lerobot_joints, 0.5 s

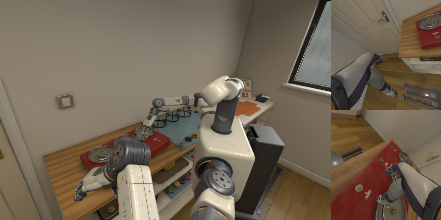R joints 83 82 -84 115 113 -61 -43, 441 -298 127, 0 0 -100, 35 94 0, 79, tips 15 0 124, 24 93 126, 6 93 125, -10 41 66, -22 40 58. L joints 104 82 -68 136 87 -91 53, 400 301 291, 0 0 -100, -100 0 0, 96, tips 15 12 123, 21 -106 124, 4 -106 125, -13 -107 122, -28 -104 102. Torso joints 693. Base. Camera 163 598 754, 18 -89 -42, -97 -22 6
{"right_j1.pos": 82.8, "right_j2.pos": 81.6, "right_j3.pos": -84.0, "right_j4.pos": 114.6, "right_j5.pos": 112.8, "right_j6.pos": -60.5, "right_j7.pos": -43.4, "right_grip.pos": 82, "right_thumb_x.pos": 14.8, "right_thumb_y.pos": -0.3, "right_thumb_z.pos": 124.5, "right_index_x.pos": 24.2, "right_index_y.pos": 93.3, "right_index_z.pos": 125.5, "right_middle_x.pos": 6.2, "right_middle_y.pos": 93.3, "right_middle_z.pos": 125.3, "right_ring_x.pos": -9.7, "right_ring_y.pos": 41.1, "right_ring_z.pos": 65.6, "right_little_x.pos": -21.8, "right_little_y.pos": 39.5, "right_little_z.pos": 58.0, "left_j1.pos": 103.6, "left_j2.pos": 82.0, "left_j3.pos": -68.1, "left_j4.pos": 135.6, "left_j5.pos": 86.9, "left_j6.pos": -91.3, "left_j7.pos": 53.1, "left_grip.pos": 100, "left_thumb_x.pos": 15.1, "left_thumb_y.pos": 12.0, "left_thumb_z.pos": 123.1, "left_index_x.pos": 21.1, "left_index_y.pos": -105.7, "left_index_z.pos": 124.2, "left_middle_x.pos": 4.0, "left_middle_y.pos": -106.2, "left_middle_z.pos": 125.3, "left_ring_x.pos": -12.5, "left_ring_y.pos": -106.9, "left_ring_z.pos": 121.5, "left_little_x.pos": -28.1, "left_little_y.pos": -104.4, "left_little_z.pos": 102.2, "t1.pos": 692.6, "forward.pos": 0.0, "left.pos": 0.0, "turn_left.pos": 0.0}

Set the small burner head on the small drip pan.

{"right_j1.pos": 82.9, "right_j2.pos": 110.5, "right_j3.pos": -89.8, "right_j4.pos": 134.3, "right_j5.pos": 106.2, "right_j6.pos": -50.9, "right_j7.pos": -32.5, "right_grip.pos": 82, "right_thumb_x.pos": 14.9, "right_thumb_y.pos": -0.2, "right_thumb_z.pos": 124.5, "right_index_x.pos": 24.2, "right_index_y.pos": 94.0, "right_index_z.pos": 125.5, "right_middle_x.pos": 6.2, "right_middle_y.pos": 94.3, "right_middle_z.pos": 125.3, "right_ring_x.pos": -9.7, "right_ring_y.pos": 40.1, "right_ring_z.pos": 66.0, "right_little_x.pos": -21.8, "right_little_y.pos": 39.7, "right_little_z.pos": 58.7, "left_j1.pos": 102.7, "left_j2.pos": 81.9, "left_j3.pos": -67.0, "left_j4.pos": 135.5, "left_j5.pos": 86.9, "left_j6.pos": -91.6, "left_j7.pos": 53.0, "left_grip.pos": 100, "left_thumb_x.pos": 15.1, "left_thumb_y.pos": 12.0, "left_thumb_z.pos": 123.1, "left_index_x.pos": 21.1, "left_index_y.pos": -105.7, "left_index_z.pos": 124.2, "left_middle_x.pos": 4.0, "left_middle_y.pos": -106.2, "left_middle_z.pos": 125.3, "left_ring_x.pos": -12.5, "left_ring_y.pos": -106.9, "left_ring_z.pos": 121.5, "left_little_x.pos": -28.1, "left_little_y.pos": -104.4, "left_little_z.pos": 102.2, "t1.pos": 692.0, "forward.pos": 0.0, "left.pos": 0.0, "turn_left.pos": 0.0}
